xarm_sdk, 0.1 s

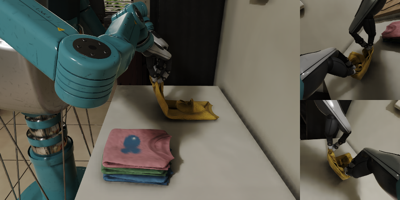R 433 -33 892, -5 14 -99, 91 42 1, 0, tips 13 40 125, 20 45 124, 4 51 125. L 432 69 893, -5 -13 -99, -92 40 -1, 0, tips 15 -41 125, 22 -52 126, 4 -52 124. Base. Camera 421 -729 1152, -2 90 -44, 100 2 0
right.set_servo_cartesian([432.9, -33.1, 892.4, 179.2, -8.4, 114.9])
right.set_gripper_position(0)
right.move_thumb(12.8, 40.4, 124.7)
right.move_index(20.5, 44.9, 123.6)
right.move_middle(3.6, 50.8, 125.1)
left.set_servo_cartesian([432.2, 69.0, 892.7, -179.5, -8.1, -113.7])
left.set_gripper_position(0)
left.move_thumb(14.6, -41.5, 124.8)
left.move_index(22.3, -52.1, 126.2)
left.move_middle(3.8, -52.1, 123.9)
base.move(0.0, 0.0, 0.0)

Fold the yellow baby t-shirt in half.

right.set_servo_cartesian([438.8, -34.0, 894.4, 179.6, -8.6, 114.3])
right.move_thumb(16.7, 59.8, 117.6)
right.move_index(19.8, 39.0, 120.7)
right.move_middle(4.6, 46.1, 123.0)
left.set_servo_cartesian([438.1, 68.1, 894.7, -179.9, -8.3, -113.6])
left.move_thumb(17.3, -59.6, 117.6)
left.move_index(19.8, -39.6, 120.4)
left.move_middle(4.3, -49.7, 122.3)
